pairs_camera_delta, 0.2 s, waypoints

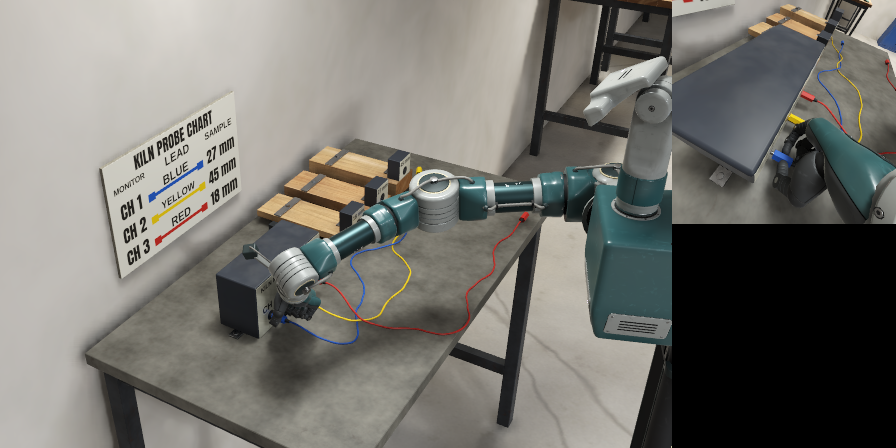R -115 200 1711, -36 79 50, 44 -33 84, 1, tips 19 36 106, 20 61 108, 6 45 64, -10 43 57, -22 42 52. Base. Camera 1957, -1 -84 -54

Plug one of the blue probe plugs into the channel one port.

position x=-5 y=-4 z=+1 rotation rx=+0.1 ry=-0.1 rz=+0.3 grip=-1 thumb thumb_x=+3 thumb_y=+19 thumb_z=-12 index index_x=+3 index_y=-20 index_z=-14 middle middle_x=+0 middle_y=+0 middle_z=-1 ring ring_x=+0 ring_y=+0 ring_z=+0 little little_x=+0 little_y=+0 little_z=-1 | base forward=+0 left=+0 turn_left=+0.0
